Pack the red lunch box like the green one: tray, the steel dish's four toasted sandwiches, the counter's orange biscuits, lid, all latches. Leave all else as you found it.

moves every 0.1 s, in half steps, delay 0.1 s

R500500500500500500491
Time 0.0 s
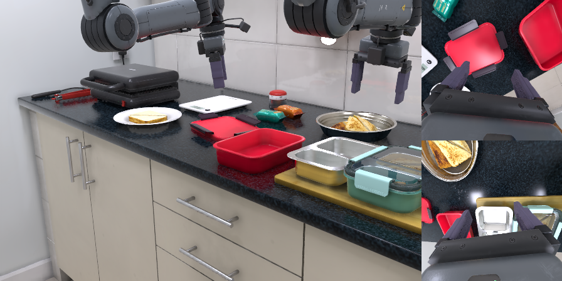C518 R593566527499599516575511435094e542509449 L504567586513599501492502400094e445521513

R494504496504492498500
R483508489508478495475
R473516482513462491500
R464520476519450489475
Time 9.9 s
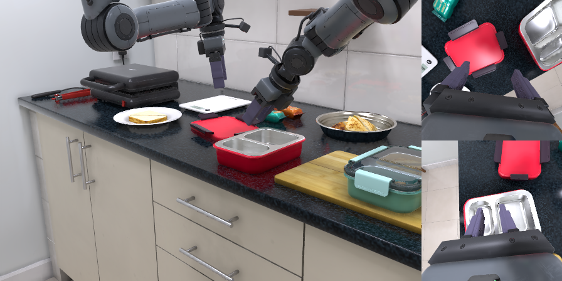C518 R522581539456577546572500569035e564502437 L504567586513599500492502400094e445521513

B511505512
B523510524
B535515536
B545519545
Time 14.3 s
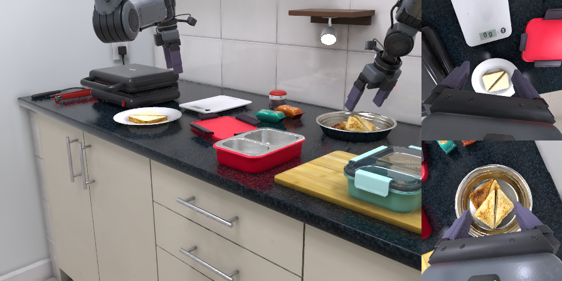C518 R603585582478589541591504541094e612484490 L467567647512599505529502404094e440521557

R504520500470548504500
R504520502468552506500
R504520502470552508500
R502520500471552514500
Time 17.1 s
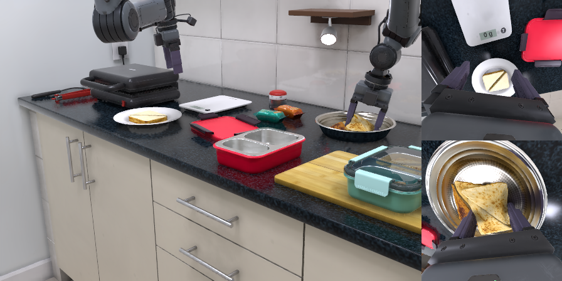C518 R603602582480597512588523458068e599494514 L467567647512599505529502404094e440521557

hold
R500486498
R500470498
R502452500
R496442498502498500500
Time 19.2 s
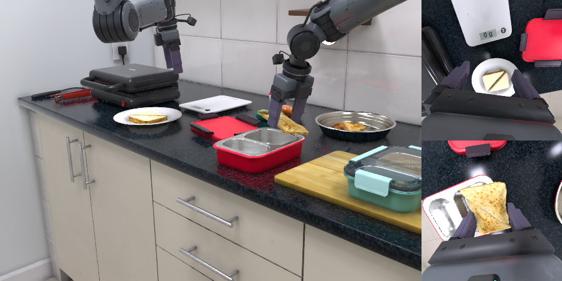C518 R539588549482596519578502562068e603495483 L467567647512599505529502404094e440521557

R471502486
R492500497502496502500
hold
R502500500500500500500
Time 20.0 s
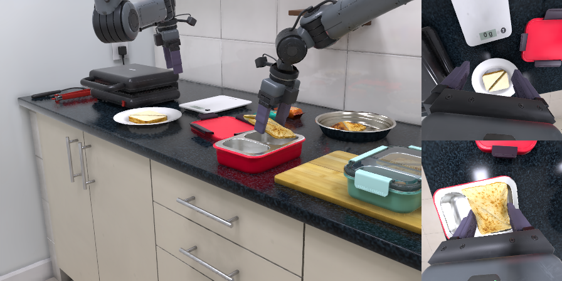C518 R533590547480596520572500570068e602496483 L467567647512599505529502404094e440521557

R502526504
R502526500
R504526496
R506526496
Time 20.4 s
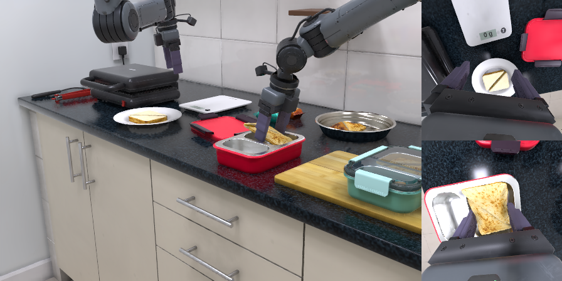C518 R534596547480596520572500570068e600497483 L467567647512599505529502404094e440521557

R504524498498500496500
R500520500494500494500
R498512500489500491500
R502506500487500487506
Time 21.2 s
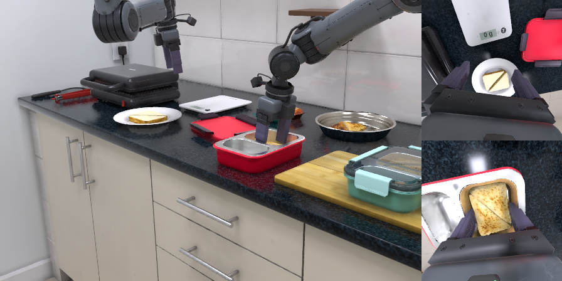C518 R534600546488599512572500570074e596502489 L467567647512599505529502404094e440521557

hold
R500478500
R502456500
R506448504500502500500
R511452509500510500500
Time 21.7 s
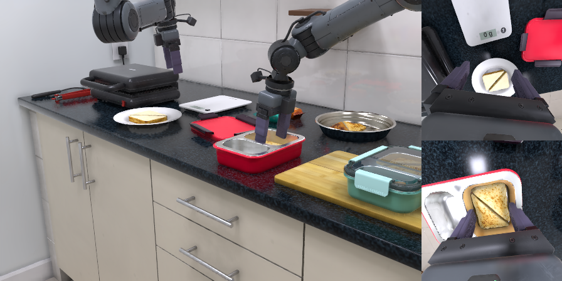C518 R535593546488599513572500569074e599499488 L467567647512599505529502404094e440521557

R534460528500530502500
R559470546502548502505
R576486557502558502500
R580502561504562502511
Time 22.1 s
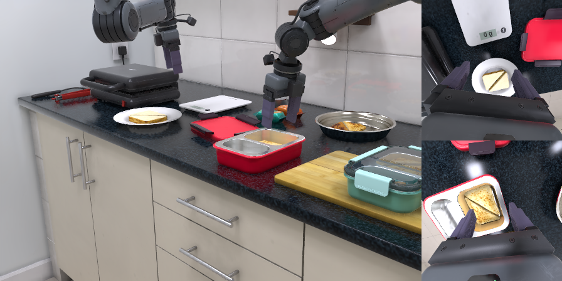C518 R544586554491598517588500548074e601497487 L467567647512599505529502404094e440521557

R582508561504562502500e498502498
R582506561504562500506e494508504
R582504561504562500500e493508513
R582506563504560500500e491510519
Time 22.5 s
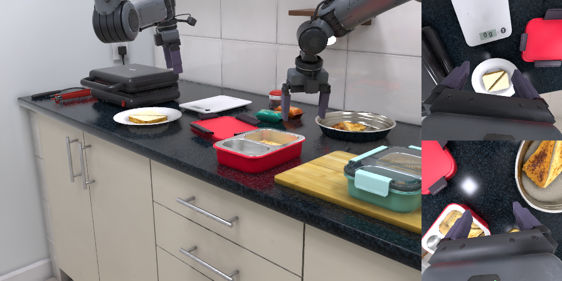C518 R562587567499598522600500502090e600498489 L467567647512599505529502404094e440521557

R584506560504560498500
R584506558504562496500
R582506559506562498500
R580506557506558498500
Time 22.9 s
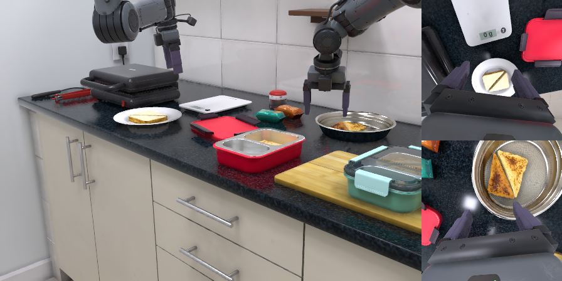C518 R583589582512597522587500451090e597501495 L467567647512599505529502404094e440521557

R567504548504548498500
R548502535502536498500
R525500518502520498500
hold
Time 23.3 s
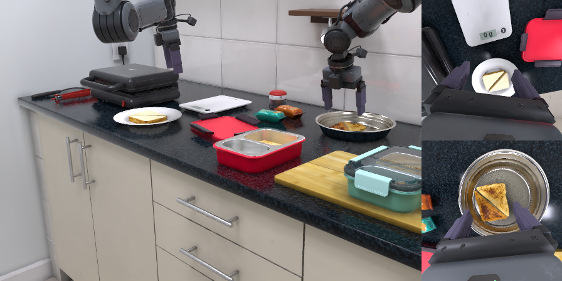C518 R594590590519596519571501429090e594502502 L467567647512599505529502404094e440521557

hold
hold
R502514502491500509500
R502528502481502517500
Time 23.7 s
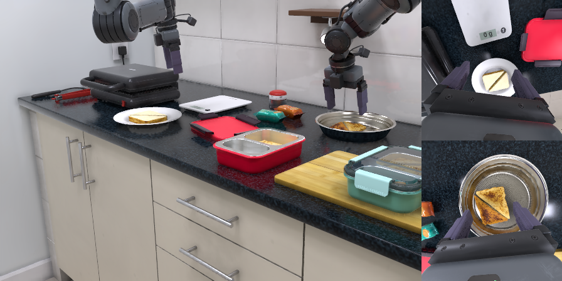C518 R594591589517597517570500428090e594503504 L467567647512599505529502404094e440521557

R498532506479504521500
R496536502479502521500
R498538498485500513500
R500536500494500504500
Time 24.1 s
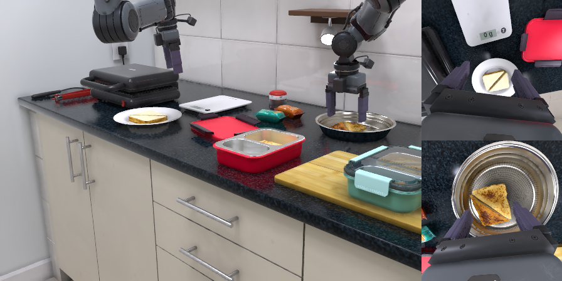C518 R594598590504600504569500427090e589502517 L467567647512599505529502404094e440521557

R500534498
R500528500
R500516502
R500504502500500500500
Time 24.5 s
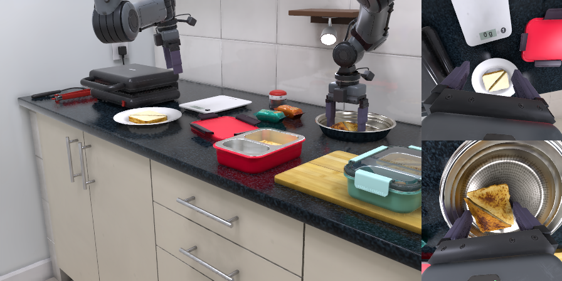C518 R594605590503600502569500427090e587503520 L467567647512599505529502404094e440521557

hold
R500500500500500500492
hold
R500500498
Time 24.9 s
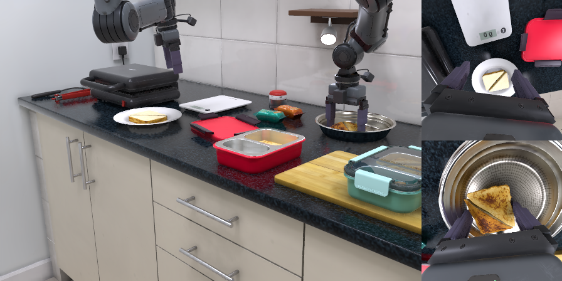C518 R594605590503600502569500427086e586503520 L467567647512599505529502404094e440521557

hold
hold
R500500500500500500492
hold
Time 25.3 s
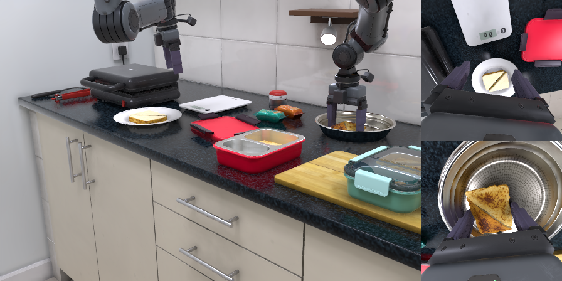C518 R594605590503600502569500427074e587503520 L467567647512599505529502404094e440521557

R500500500500500500492
hold
hold
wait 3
R500486500
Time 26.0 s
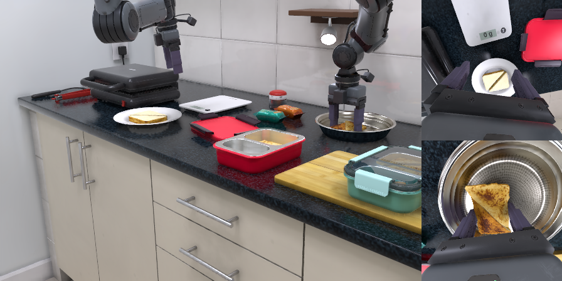C518 R594605590503600502569500427068e587503520 L467567647512599505529502404094e440521557

R500468500
R502450500
R500440500
R489444493500492500500e510500477
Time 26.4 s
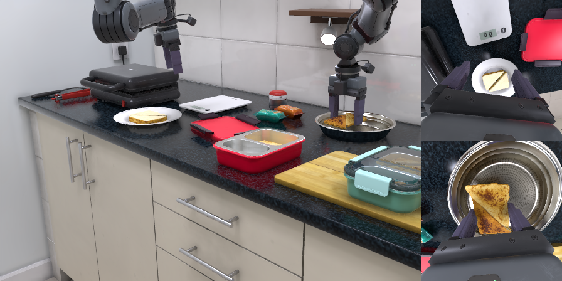C518 R594595590503600502569500427068e590502517 L467567647512599505529502404094e440521557

R477454484502482500500e508504467
R454474465504464500500e509508451
R435490452506448498500
R422500445506442498500
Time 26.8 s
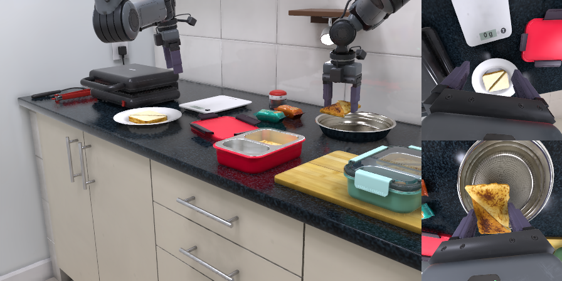C518 R585588583503600506585501447068e592503506 L467567647512599505529501404094e440521557

R420500445506440498500
R420500445508440497500
R420500443508440497500
R420500443508440499500
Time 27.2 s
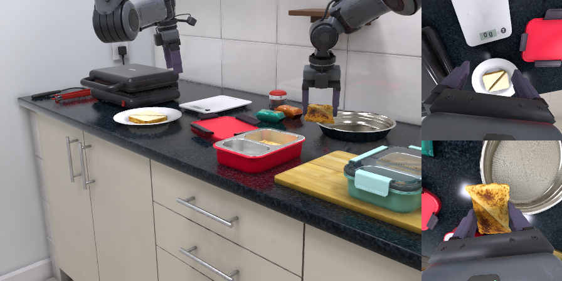C518 R565588569501599514600500497068e595503494 L467567647512599505529501404094e440521557

R420498445508440501500
R418500443508440501500
R418500443508440503500
R418502441506440504500e504494470
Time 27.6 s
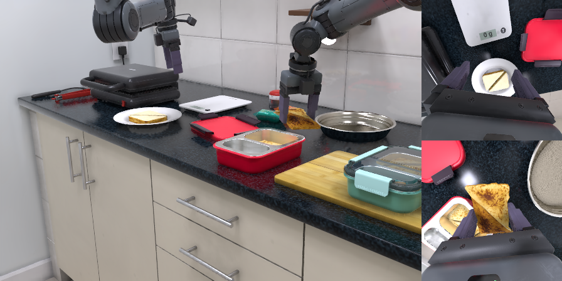C518 R549588558493598518593500537068e598500485 L467567647512599505529501404094e440521557

R422504445506442504500
R435506454506450504500
R452506465504464504500
R475502482502480502500
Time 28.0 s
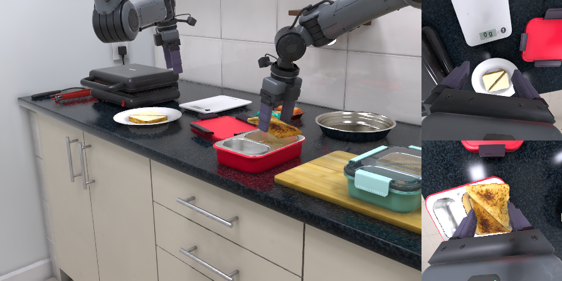C518 R534589548484597518574499568068e598499482 L467567647512599505529502404094e440521557

R492500495
hold
hold
R502512498
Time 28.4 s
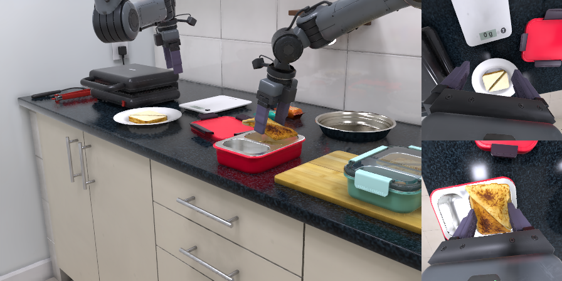C518 R533589547484597518571499570068e598499482 L467567647512599505529502404094e440521557

R502524498500502500500
R502528496
R502524498498500500500
R504522496496500496500
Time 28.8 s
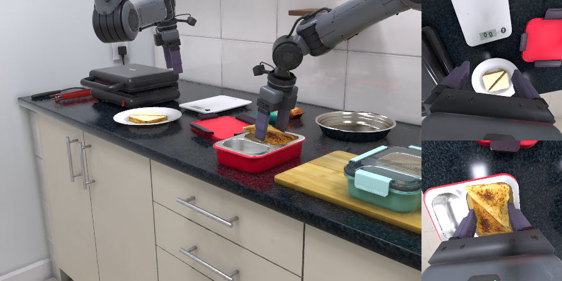C518 R534595547484597517572500570068e597501482 L467567647512599505529502404094e440521557

R504518498491500493500
R504514496487500489500
R502510500487500487506
R502506500491500491500
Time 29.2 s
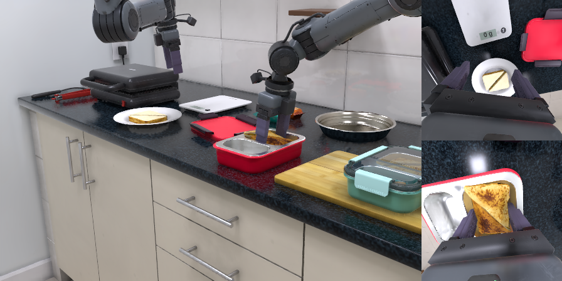C518 R534598546491599509572500570068e593504486 L467567647512599505529502404094e440521557

hold
hold
hold
hold
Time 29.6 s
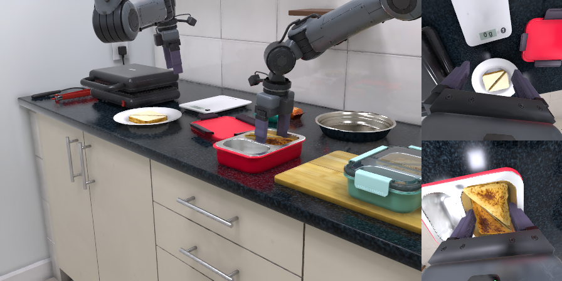C518 R534598546493599508572500570074e592505487 L467567647512599505529502404094e440521557

R500482500
R500462502
R502448506
R505442516502502502500
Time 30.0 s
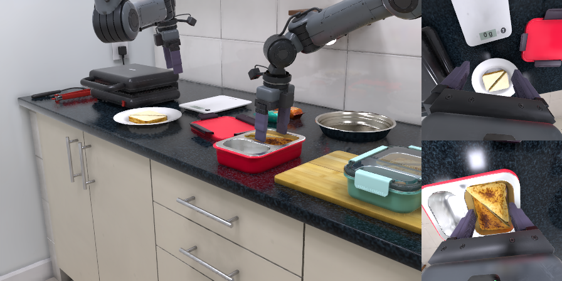C518 R535591547492599508572500570074e593504487 L467567647512599505529502404094e440521557

R513456543506502506500e507496510
R523476571511502507495e505496516
R526492590513504511500
R529498602515506513491
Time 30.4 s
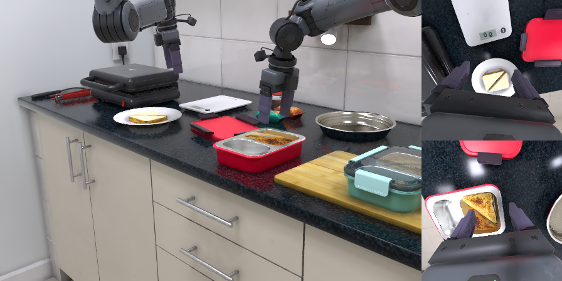C518 R539585560487598515573499568073e595503491 L467567647512599505529502404094e440521557

R533500608517506515500
R533500608517504515495
R533500606517504513500
R533498608517506513500
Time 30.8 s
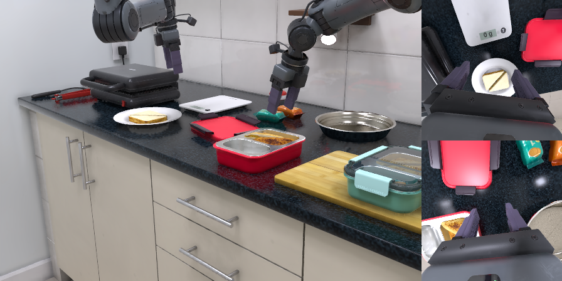C518 R547585587477593529576499565060e595502499 L467567647512599505529502404094e440521557

R533498606517506515500e487504541
R533498606517506515500e483506545
R533500604517504513500
R533498608519504513500
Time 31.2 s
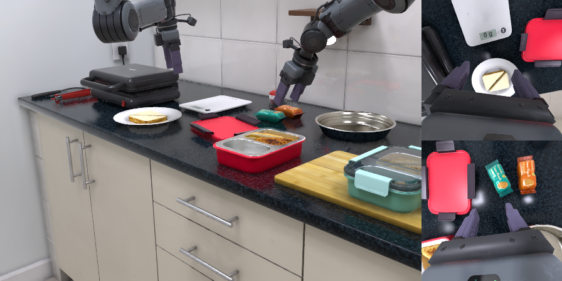C518 R553585608469586540579500562060e592502510 L467567647512599505529502404094e440521557

R533498606517506513500
R533498600517506513500
R528498584515504511500
R520500563511504507500
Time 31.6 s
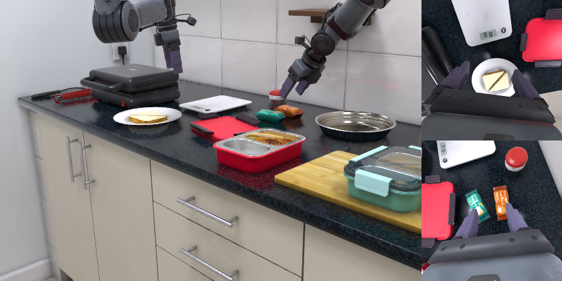C518 R560584629463577551581500559060e586500525 L467567647512599505529502404094e440521557

R510500533
hold
R500500498500500500500
hold
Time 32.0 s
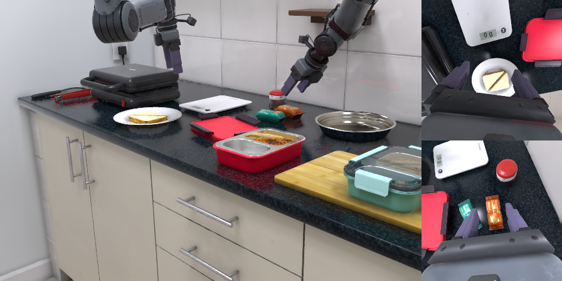C518 R562584634462576553581500558060e585499529 L467567647512599505529502404094e440521557

R500502502
R498516504
R495530508
R491542511
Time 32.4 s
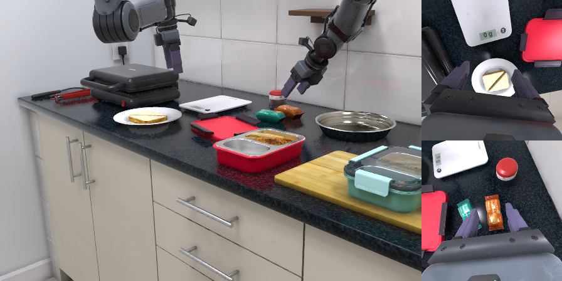C518 R561589635462576553581500558060e582499532 L467567647512599505529502404094e440521557

R489550513
R489552511500500502500e446482562
R493544511
R503524508500500498500
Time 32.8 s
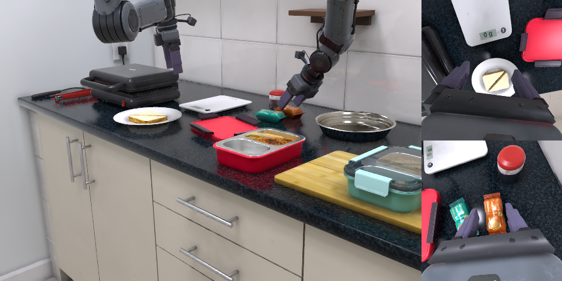C518 R559599637461575553581501558060e569495546 L467567647512599505529502404094e440521557

hold
hold
R502500498500500500475
hold
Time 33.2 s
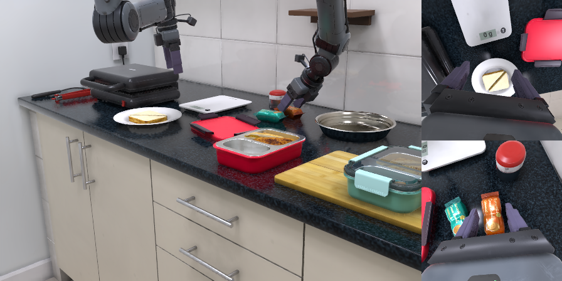C518 R559599637461575553581500558060e566494548 L467567647512599505529502404094e440521557

hold
hold
hold
hold
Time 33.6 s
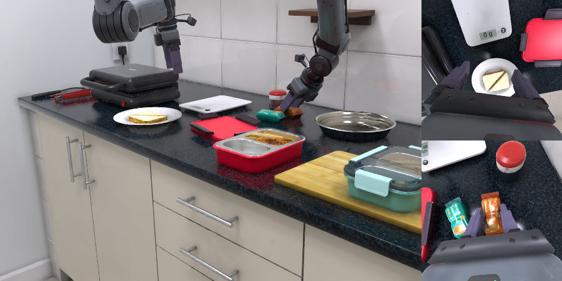C518 R559599637461575553581500559037e566494548 L467567647512599505529502404094e440521557

hold
R500502500500500500497
R500502500500500500497
hold
hold
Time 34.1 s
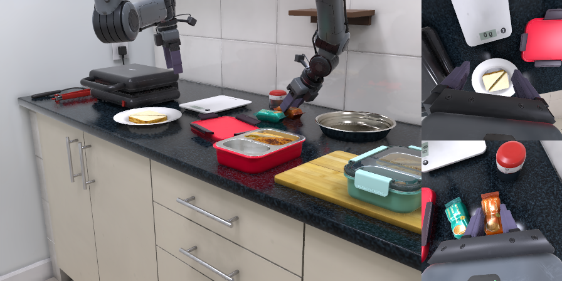C518 R559599637461575553581500559037e566494549 L467567647512599505529502404094e440521557

R500484500
R500462500e582516436
R506436498e588508432
R498426494e574500439
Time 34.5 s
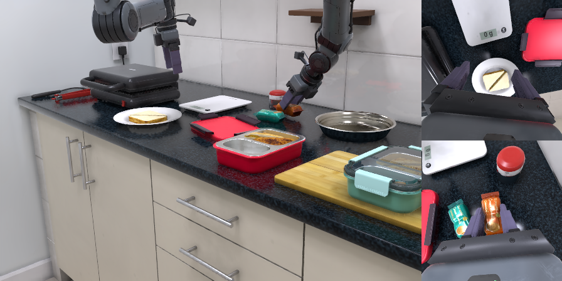C518 R559594637462576553581500559037e579496538 L467567647512599505529501404094e440521557

R489434479e562502438
R479454453500498500500
R469476426
R460492407500496502500
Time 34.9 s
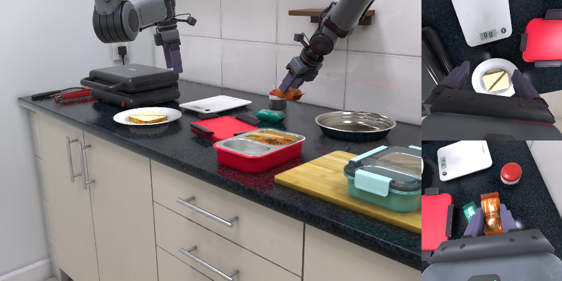C518 R556581630462576553581500559037e591498522 L467567647512599505529501404094e440521557

R455500395500494502500
R457500395
R457500395502496502500
R455500393500494502500e514502413
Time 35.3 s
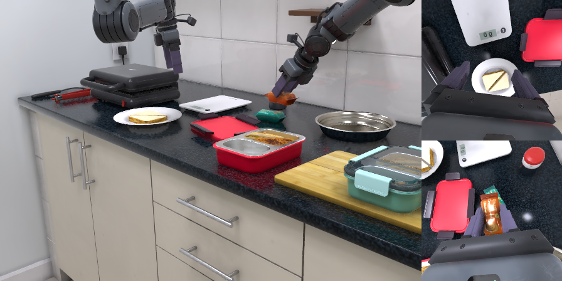C518 R547581607460576552579500561037e598499502 L467567647512599505529501404094e440521557

R455500393500494500500e510498417
R455500395
R457500393500496500500
R457502393500494502500
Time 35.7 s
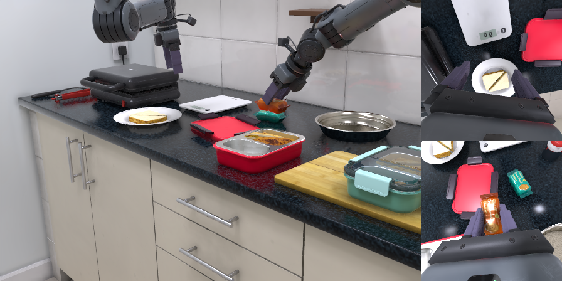C518 R537581583459576551577500564037e600498485 L467567647512599505529501404094e440521557

R457502395500496502500
R455500393500496500500
R457500393500496500500
R457504393500496500500
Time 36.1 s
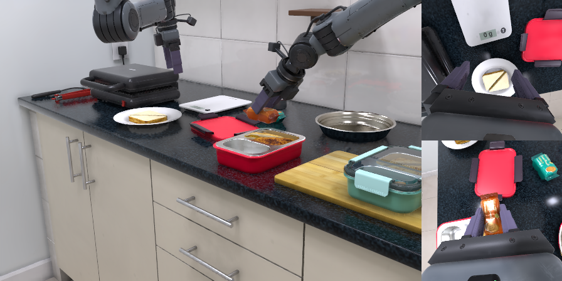C518 R527581559457576549575500566036e601494470 L467567647512599505529501404094e440521557

R457510395500496500500
R457514399500494500500
R464516416
R476514438
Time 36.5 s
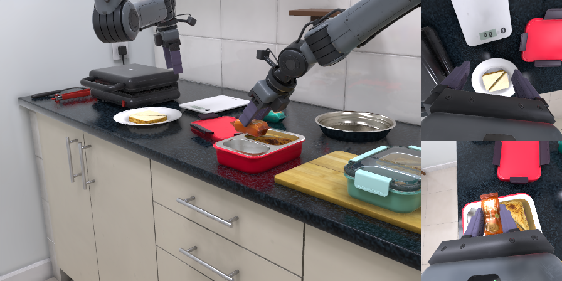C518 R518583537455576547572500569036e599491460 L467567647512599505529501404094e440521557

R488508467
R495502490500498500500
R500500502
hold
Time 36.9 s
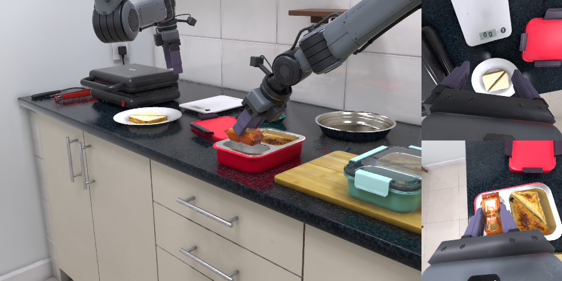C518 R516584531455576547572500569036e598491458 L467567647512599505529502404094e440521557

R500504500
R504524498500502500500
R504546496
R502552496500502502500
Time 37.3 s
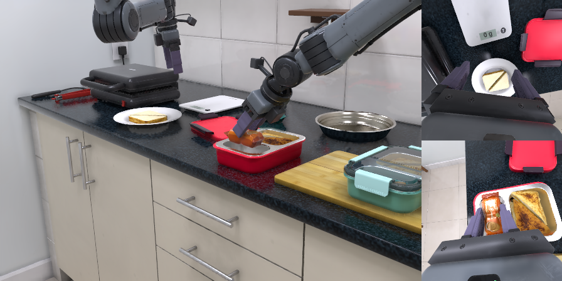C518 R516590530455576547572500569036e597493459 L467567647512599505529502404094e440521557

R500546498500502500508
R500526498
R500508498500500500500
hold
